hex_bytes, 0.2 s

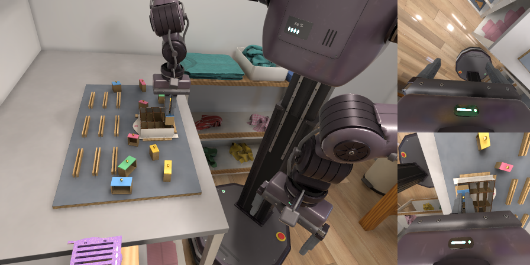R -35 451 674, 0 100 0, -98 0 -21, 6. L 235 453 278, 0 100 0, -74 0 68, 110. Base. Camera 564, 9 62 78, 99 -14 0

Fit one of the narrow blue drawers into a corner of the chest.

7FB8038088047FF7F8FFF800800800800800800000800800800
